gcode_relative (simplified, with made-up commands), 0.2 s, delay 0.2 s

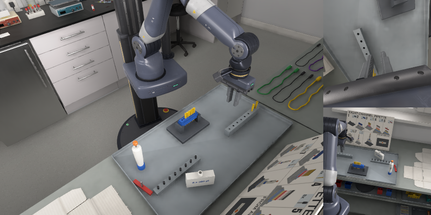R 519 165 115, -1 -1 -100, -97 -26 1, 20. Base. Camera 990 -292 669, -69 25 -68, 41 91 -8

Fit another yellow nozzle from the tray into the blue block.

G91 G1 X7.4 Y28.7 Z-7.8
